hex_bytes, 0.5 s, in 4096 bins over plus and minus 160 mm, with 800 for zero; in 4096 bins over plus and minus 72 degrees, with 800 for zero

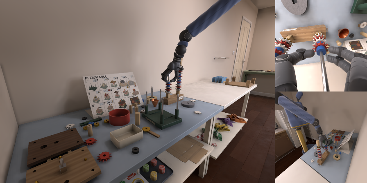R 254 188 1024, -25 95 21, -86 -12 -50, 36, tips 0 -30 159, 15 29 160, -15 28 160. Base. Camera 376, 0 25 97, 100 1 0

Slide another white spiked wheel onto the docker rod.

A5480169B80180E801B0080079C81980085A81580086C814800800800
